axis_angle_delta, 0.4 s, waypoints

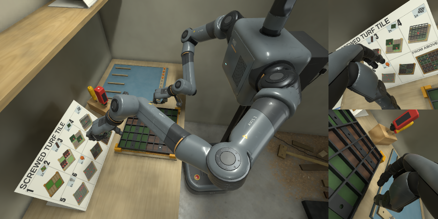R 446 -139 951, 10 -30 -95, 98 -11 14, 7, tips 17 30 124, 25 63 125, 6 44 75, -13 40 66. L 670 188 1120, 1 -2 -100, -100 -10 -1, 94, tips 17 8 123, 29 -101 125, 6 -103 125, -13 -40 67. Base. Camera 448 561 1726, -3 -63 -77, -100 5 0

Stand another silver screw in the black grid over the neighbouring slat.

right position: -0.2 -13.1 -2.1; rotation: -0.12 -0.01 -0.99 5.1; gripper: 0.8; thumb: 0.0 0.0 0.0; index: 0.0 0.0 0.0; middle: 0.0 0.0 0.0; ring: 0.0 0.0 0.0
left position: 0.0 0.0 0.0; rotation: 0.05 -0.99 0.11 0.1; gripper: 9.4; thumb: 0.0 0.0 0.0; index: 0.0 0.0 0.0; middle: 0.0 0.0 0.0; ring: 0.0 0.0 0.0
base: 0.0 0.0 0.0
